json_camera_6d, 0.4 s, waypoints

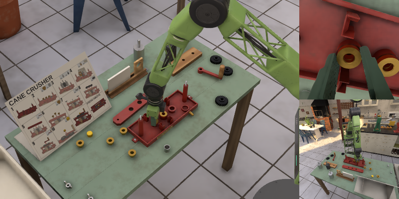R 23 101 1889, -1 67 74, 26 -71 65, 33. Base. Camera 1499, 1 -67 -74
{"arm": {"position": [0.023, 0.101, 1.889], "rotation": [-0.966, -0.195, 0.170, 0.259, -0.713, 0.652], "gripper": 0.033}, "base": [0.000, 0.000, 0.000]}

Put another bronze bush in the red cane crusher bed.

{"arm": {"position": [0.023, 0.102, 1.890], "rotation": [-0.966, -0.196, 0.168, 0.258, -0.718, 0.647], "gripper": 0.043}, "base": [0.000, 0.000, 0.000]}
